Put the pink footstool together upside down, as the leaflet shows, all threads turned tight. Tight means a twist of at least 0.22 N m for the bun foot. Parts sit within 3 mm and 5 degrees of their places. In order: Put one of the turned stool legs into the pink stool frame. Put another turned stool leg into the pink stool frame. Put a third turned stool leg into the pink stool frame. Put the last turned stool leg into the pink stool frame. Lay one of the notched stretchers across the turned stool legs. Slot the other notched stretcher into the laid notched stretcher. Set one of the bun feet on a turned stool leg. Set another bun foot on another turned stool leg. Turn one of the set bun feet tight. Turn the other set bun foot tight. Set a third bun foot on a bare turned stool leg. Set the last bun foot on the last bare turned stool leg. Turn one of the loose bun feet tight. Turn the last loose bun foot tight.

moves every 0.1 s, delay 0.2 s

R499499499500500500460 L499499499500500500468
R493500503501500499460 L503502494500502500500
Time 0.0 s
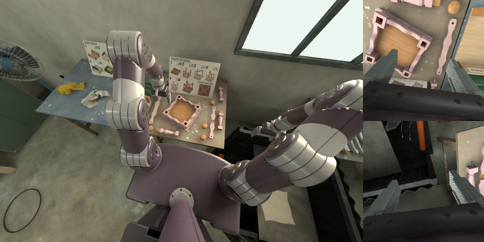C563 R621673313500600500404500527094e594555289 L470664371500600499403500526094e466551330

R484502510504499497460 L509507486500505500500
R476510517507499494487 L514516478500513500500
R470519522511500492500 L517527472500523500500
R467525524513500492500 L519534471500530499500
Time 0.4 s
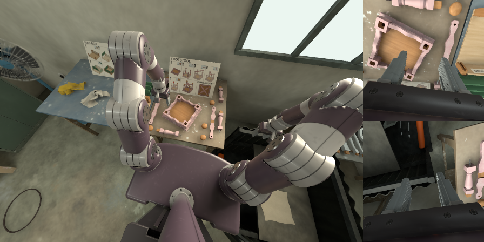C563 R615675317505600505404503526045e590555291 L473668366500600499406500535062e469551330

R467527525514500493500e485520524 L519537471500532499500
R466528525514500495500 L518537472500533500500
R464529527515499497500 L518538472500533500500
R466530525515499498500 L518538473500533499500
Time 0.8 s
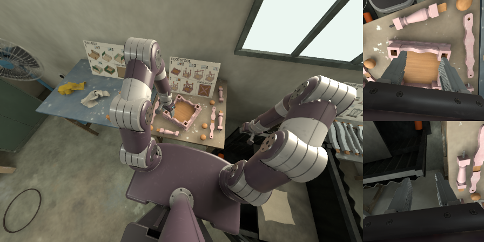C563 R601687328515596523404508528045e584563301 L481683354499600499432500573062e476559334

R466531524515499500500 L517539473500533499500e524532514
R467532523514498502500 L516540474501535499500e527535514
R468533523512496503500 L516540475501537499500
R473531520508495502500 L513536479500535499500
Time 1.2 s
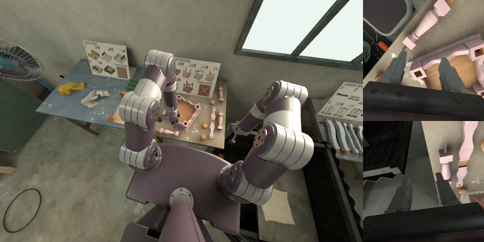C563 R587700339516590542404504528045e577579312 L488700343500600499475501597062e487573339

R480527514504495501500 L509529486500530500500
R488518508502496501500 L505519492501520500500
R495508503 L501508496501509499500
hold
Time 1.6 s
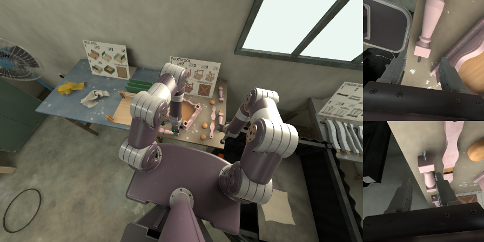C563 R579712345511587549402500522045e572592317 L492713337499600499518501598062e494585340

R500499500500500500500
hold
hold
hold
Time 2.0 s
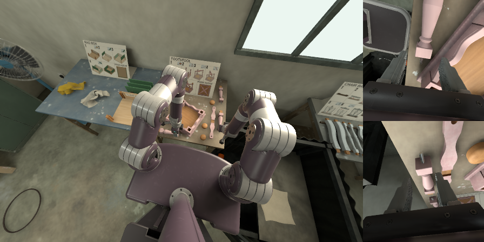C563 R579712346511587549402500521045e572593317 L492713337500600500520500598062e494586340

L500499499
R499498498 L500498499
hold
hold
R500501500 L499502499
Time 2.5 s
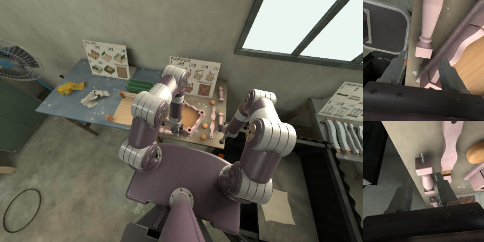C563 R578712346511587549402500521045e572592317 L492713337500600500520500598062e494585340

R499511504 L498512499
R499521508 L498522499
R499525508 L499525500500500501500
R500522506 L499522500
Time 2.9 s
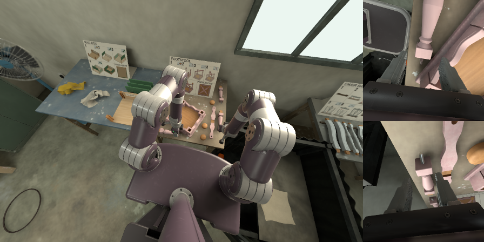C563 R578715347510587549402500521045e572597319 L492716337500600500520500598062e494591342

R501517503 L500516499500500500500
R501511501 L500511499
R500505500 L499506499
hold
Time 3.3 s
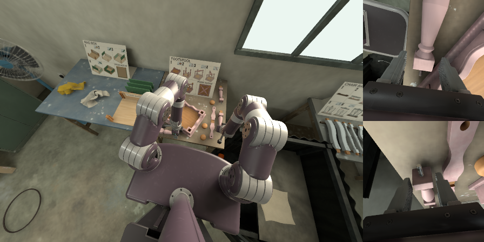C563 R579725349510587549402500521045e572605320 L492725336499600499520501598062e495599342

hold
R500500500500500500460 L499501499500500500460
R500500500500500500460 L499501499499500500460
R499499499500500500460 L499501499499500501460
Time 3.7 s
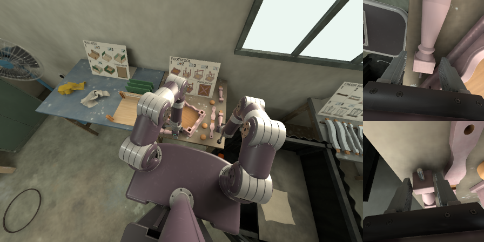C563 R579726350510587549402500521045e572606320 L492726337500600500520500598061e495599343

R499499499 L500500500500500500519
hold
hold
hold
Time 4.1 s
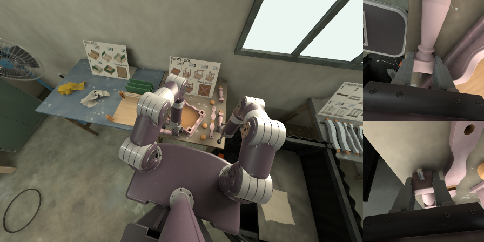C563 R579726350510587549402500521035e572606320 L492726337500600501520499598055e495599343

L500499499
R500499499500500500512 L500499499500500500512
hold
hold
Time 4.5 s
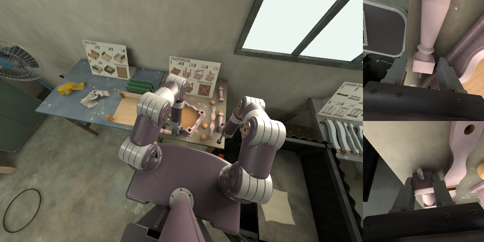C563 R579726350510587549402500521040e572606320 L492726337500600500520500598066e495599343

hold
R500495499 L500495500
R499487497 L500487500
R499481496 L500478500500500500496
R498478494 L499472498
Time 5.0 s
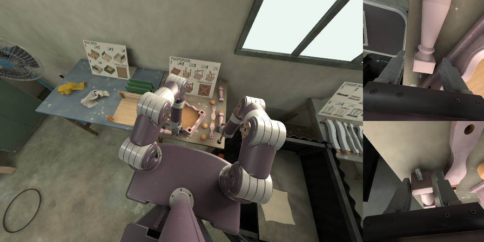C563 R579724350510587549402500521047e572604319 L492724337500600500520500598066e495596342

R498478493 L499474498
R498478493 L499481498
R499483494 L499490498
L500496499
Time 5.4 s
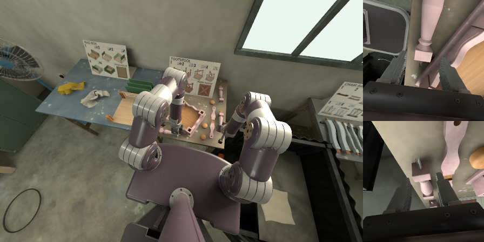C563 R578715347510587549402500521047e571594318 L492714337500600500520500598062e494586340

R500498498
hold
hold
R501511503 L499511499499500501500
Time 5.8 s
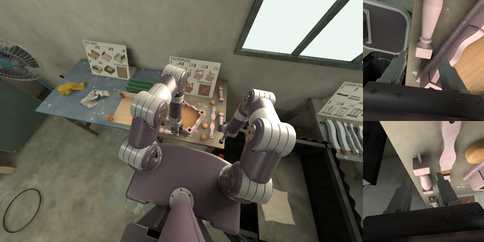C563 R578712346510587549402500521047e572592317 L492712337500600500520500598062e493585340

R502522506501499500500 L499523499
R502525506 L500526500
R502522505 L500522500
R501517503 L499517499
